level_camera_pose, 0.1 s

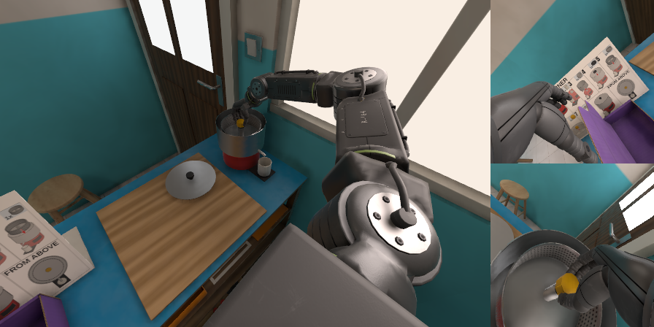R -18 461 657, -1 100 -1, -71 0 71, 26, tips 12 18 104, 18 58 105, 3 57 105, -11 51 102, -23 53 92. L -527 301 -62, 0 100 0, 73 0 -68, 81, tips 13 10 103, 18 -89 104, 3 -90 105, -11 -90 102, -24 -88 86. Base. Head -47 47. Camera 665, 0 73 68, 100 0 0
R496615414499600499429500571026t500500500i500500500m500500500r500500500l500500500 L368575234500600500573500432081t500500500i500500500m500500500r500500500l500500500 B500500500 E500500

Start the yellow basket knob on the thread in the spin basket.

R495615414498600500469499595011t502512497i499492498m500494498r500499500 L368575235500600500573500432081
